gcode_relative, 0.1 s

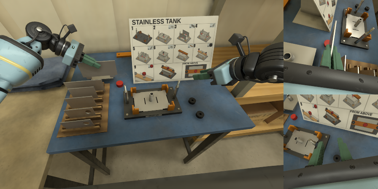R 521 -262 151, 63 37 -68, 50 -87 0, 34. L 644 147 133, 3 -77 -63, -100 -4 0, 3. Base. Head -5 50. Camera 181 -7 464, 64 -6 -77, -9 -100 0

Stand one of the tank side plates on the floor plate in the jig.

T2 G91 G1 X-0.6 Y-23.4 Z0.5 A0.0 B0.0 C0.0 S0.4
